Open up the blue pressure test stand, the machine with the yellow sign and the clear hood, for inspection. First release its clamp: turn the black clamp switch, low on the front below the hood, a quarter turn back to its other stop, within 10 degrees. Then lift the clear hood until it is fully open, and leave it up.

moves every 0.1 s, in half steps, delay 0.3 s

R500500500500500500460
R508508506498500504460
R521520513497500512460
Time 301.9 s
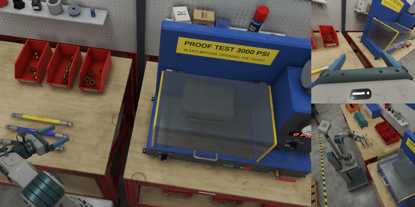C558 R411773378570531565571464440110e430706298

R539536520493498520471
R552550525490498529500
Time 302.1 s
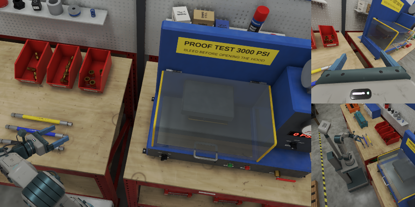C558 R411773379570531565572464440089e430706298

R562562529488498533500
R566568530486500535500
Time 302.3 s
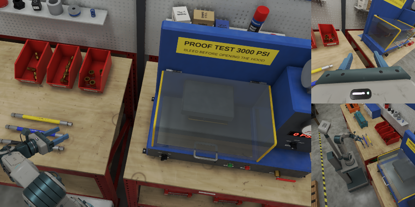C558 R415777381567538564574468441045e432706296

R570574526484500535500
R573576522484502535500
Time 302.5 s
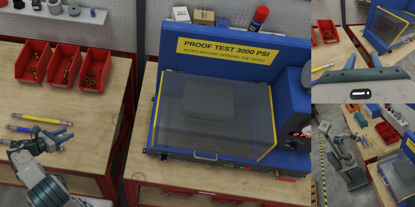C558 R419782383563545563577473442045e434706295

R577576516484502533500
R579576512484504531500
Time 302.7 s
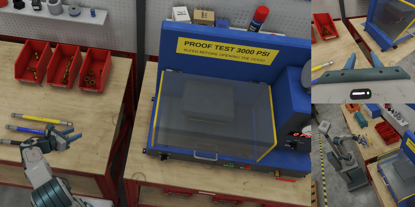C558 R428791387556559559580481443045e437706293

R580576505484504529500
R580576499485504525500
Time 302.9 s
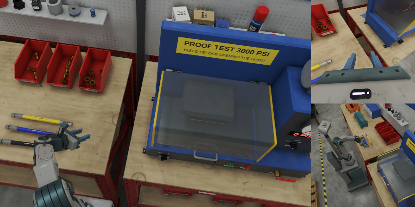C558 R434797388550566556581486443045e438706293

R584572491487506523500
R585568485491506521500
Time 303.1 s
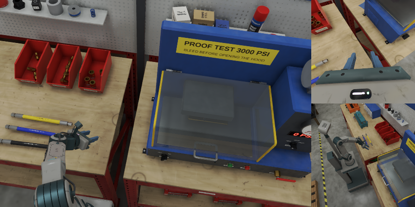C558 R445807389542576550582492443045e437706295

R587564481495506518500
R589560475497504516500
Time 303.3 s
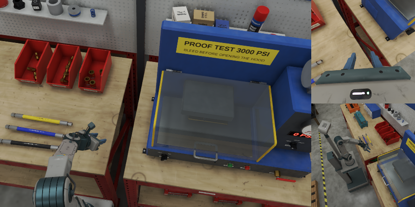C558 R453815389536582545581496441045e436706299

R577546476501504514500
R557528483503502510500
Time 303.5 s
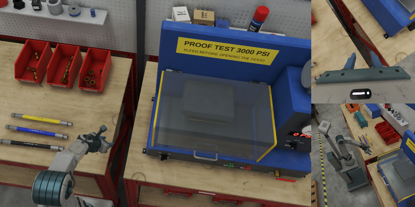C558 R460820388533584543580500440045e435706301

R541516488502500506500e511504523
R537514490502500504500e517504519
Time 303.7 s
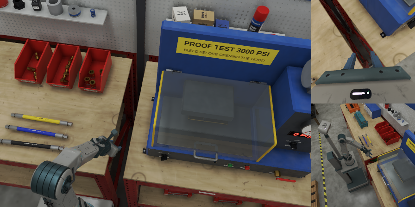C558 R469826385528586542579504439045e433706307

R541516488504502506500
R553522481509500510500
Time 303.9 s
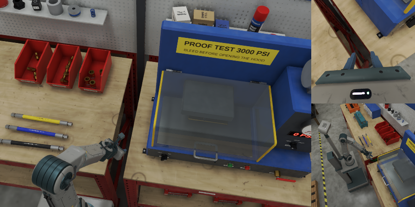C558 R475829383526587543579507439045e434707313

R573526472515498511500
R590526465523498513500
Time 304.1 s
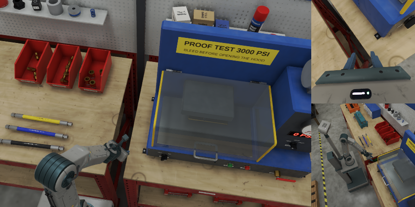C558 R479831382524587544578510438045e435707315

R598520464527496514500
R596514464529494516500e592538565
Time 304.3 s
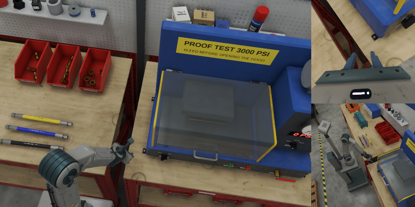C558 R484833380521586547578514439045e436708317

R592508467531492516500
R586504469535490516500
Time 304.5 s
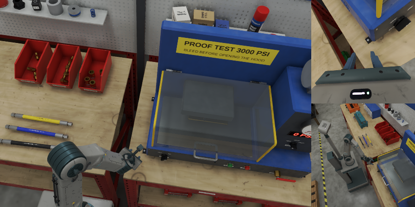C558 R496836375515581556578526442045e445712328

R581500473535488516500
R575496476533488516500
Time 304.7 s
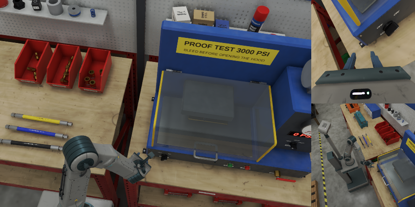C558 R503837373510577563577534446045e450714331

R571492478533488516500
R567490478533488514500
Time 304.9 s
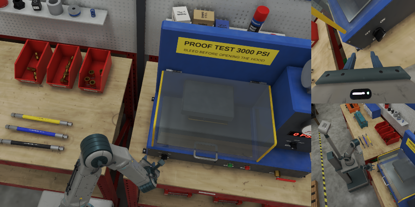C558 R512837370503569572577544454045e461719336

R563490478533486514500
R553490481529488512500
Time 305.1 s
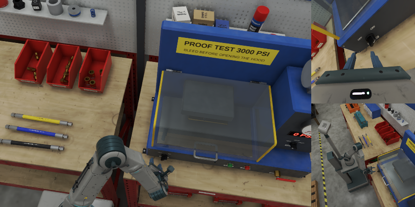C558 R520836367496561579576554462045e473725338

R543492486525490511500
R533492490518492507500
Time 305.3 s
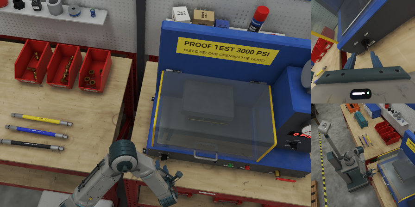C558 R526835365489551585574561473045e484732337

R526494493514494505500
R516496495508496504500
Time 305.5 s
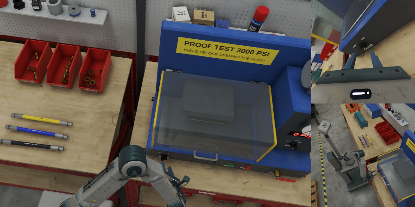C558 R533834363482540590572568484045e495740333

hold
hold
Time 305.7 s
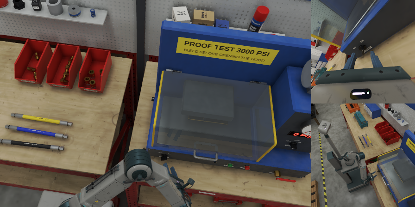C558 R535834362480536591571570488045e497742332

R498500502500500500485
R491508513
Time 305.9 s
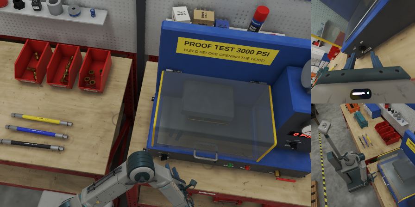C558 R536834361478533592570571491045e500744331

R482516527
R474522540500502500500
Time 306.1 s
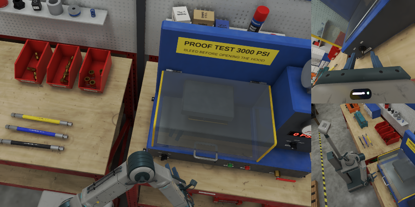C558 R536834362478533592570571491045e500744331

R475524546
R478522543
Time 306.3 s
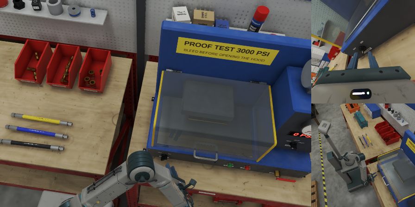C558 R535835364478533592570571491030e500745332

R486516537
R492512527
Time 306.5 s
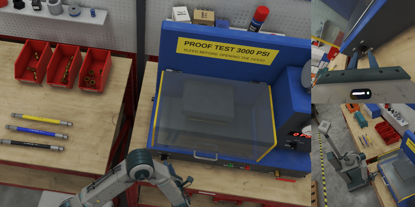C558 R532838369479533592570571491030e499745335

R495508518
R497504510
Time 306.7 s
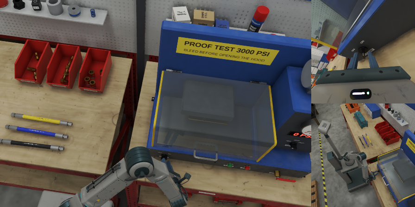C558 R531839372479533592570571491030e498746336

hold
hold
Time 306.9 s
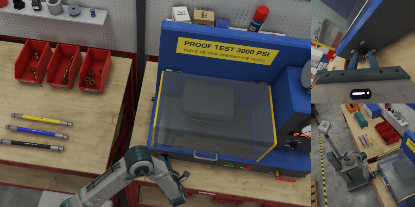C558 R530840374479533592570571491030e498746337

R500500498500500500470
hold
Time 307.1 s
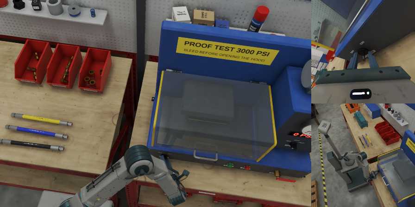C558 R529841375479533592570571491030e498746338

hold
R500498500
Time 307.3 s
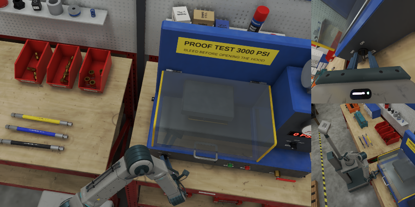C558 R529840375479533592570571491030e498746338

R500498500500500498500
R500498500499500486500
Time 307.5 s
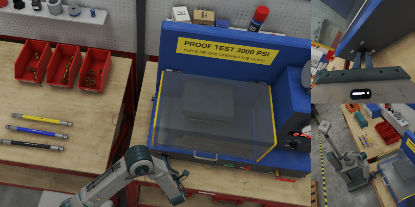C558 R530841375479533592570571490011e498746338

R500500500496500472500
R502500500496500464500e475480513
R502500500494500462500
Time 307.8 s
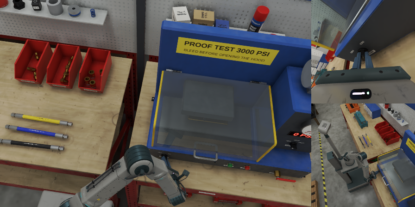C558 R530841375479533592570571490011e498746338

R502500500494500460500
R502500500494500458500
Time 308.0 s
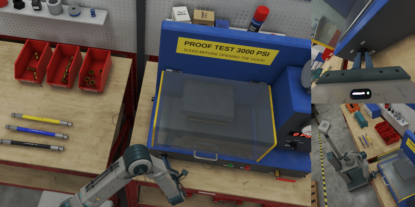C558 R530841375482536592576564490011e496745338

R502500500494500458500
R504502500494500460500
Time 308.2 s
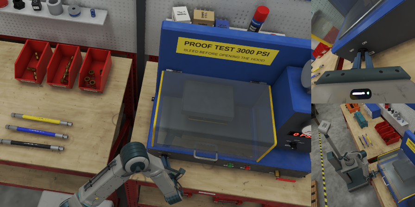C558 R530841375489541591586550489011e492741340

R504502500494500460500
R504502500494500460500
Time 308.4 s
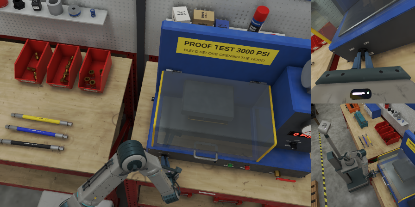C558 R530841375493543590591539488011e490740340

R506502500494500458500
R506502500494500458500
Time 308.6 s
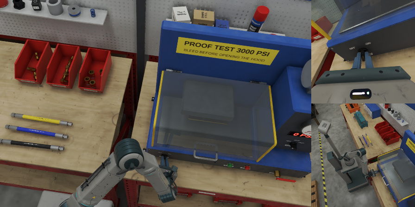C558 R530841375501546589597522487011e487738341

R506502500494500458500
R506502498494502460500e480504529
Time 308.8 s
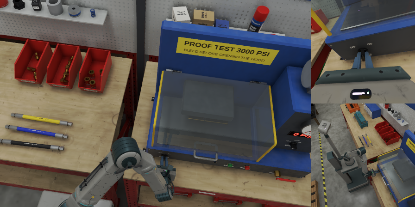C558 R529841375506546588599511487011e486737342

R508504498494502464500e463538584
R508504498494502468500e445576629
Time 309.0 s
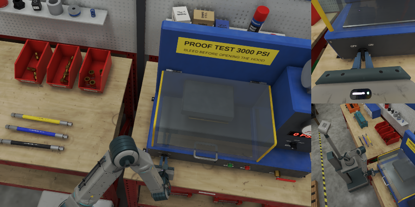C558 R529841375513547587599496487011e484736343

R508504498494502466500e434604644
R510504497494502462500e432622634
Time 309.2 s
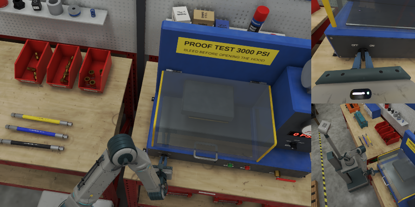C558 R529841375520546587597481487011e482736345

R510504497494502460500e433632616
R512504497494502460500e439632592
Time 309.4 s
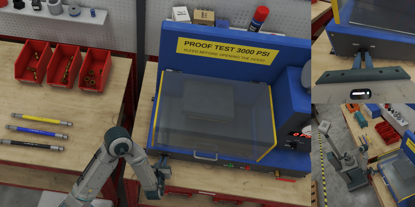C558 R529840375526544586594467488011e473748365

R512504495494502462500e446618569
R512504495494502466500e457598549
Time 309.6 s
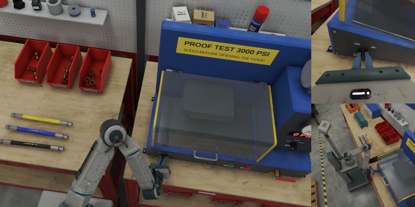C558 R529840375531542585590458488011e469754371

R512502495494504472500e466578530
R512502495495504480500e473560520
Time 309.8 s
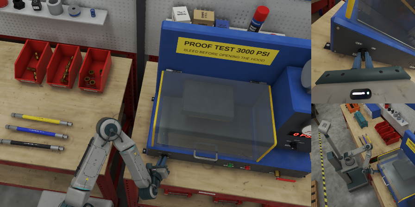C558 R529840375538538585581443490011e460772384

R514502495497504486500e483544513
R514502495497504490500e490530507
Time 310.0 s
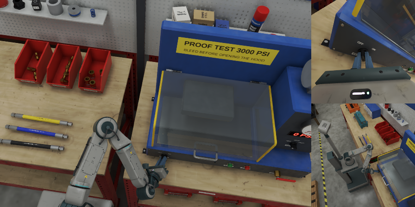C558 R529840375541535584576435490011e457777386

R514502495498504492529
R512502497
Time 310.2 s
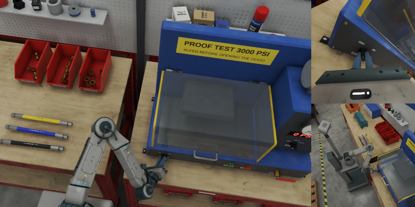C558 R529840375543533584571430491011e454783388

hold
R498500500500500496500
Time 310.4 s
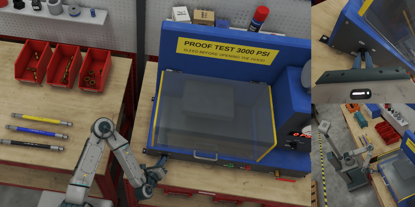C558 R529840375544532584569428491011e453786389

R496500502
hold
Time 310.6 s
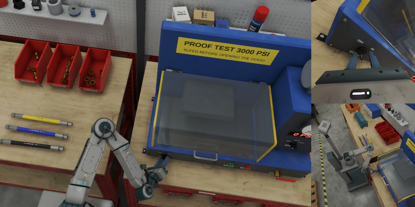C558 R531840375546532583568427491040e453787389

hold
hold
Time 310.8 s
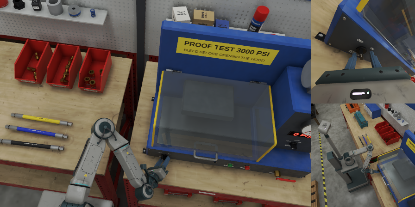C558 R531840375546532583567426491040e453787389

hold
hold
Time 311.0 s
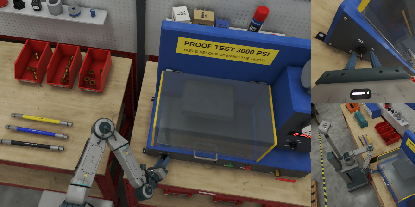C558 R531840375546531583567426491040e453787389

hold
R504500496
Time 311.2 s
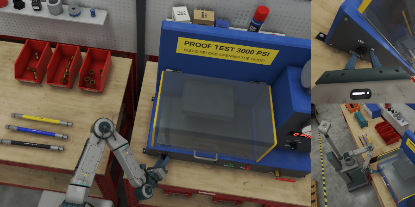C558 R531840375546531583567426491040e453787389

hold
hold
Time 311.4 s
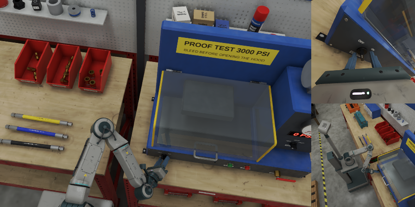C558 R531840375546531583567426491040e453787389

hold
R493492480502500504500e506516502
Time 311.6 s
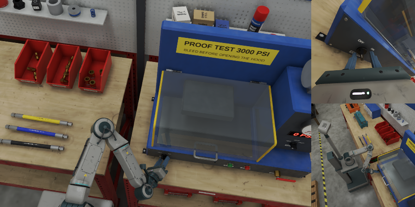C558 R531840375546531583567426491040e453787389

R488482461505504510500e512522499
R493474448514510527500e533494490
R505468450527518547500e560438470
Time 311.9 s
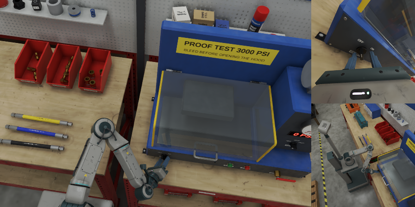C558 R531840375546531583567426491040e454788389

R519466455535522558500e572408456
R528468464538524564500
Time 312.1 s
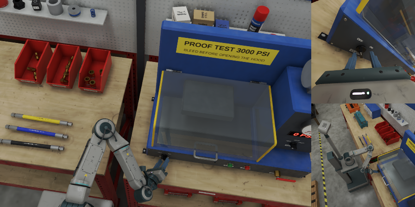C558 R530839371546532583569428489040e454789389

R534470472540524564500e562392432
R539472478544524564500e569360402
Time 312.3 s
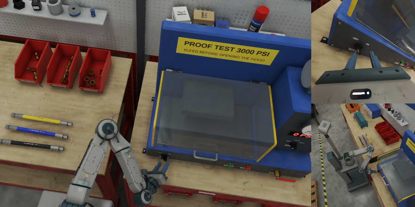C558 R531835365546532583581446475040e464779384

R545472479546524561500e569352374
R545470481546522561500e553390385
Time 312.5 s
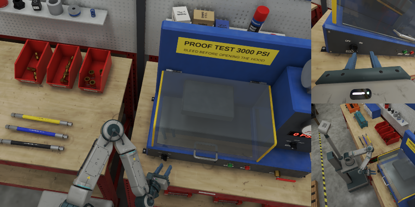C558 R533832362546531583587464465040e467775382

R543470486547520559500e539436414
R545472489547518559500e532464436
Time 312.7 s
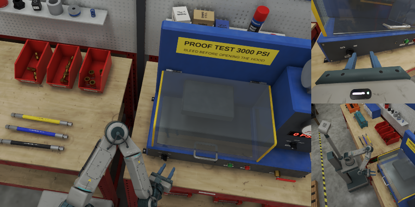C558 R537830360547529583588491454040e474761373

R550472491549516559500
R550474493551516559500
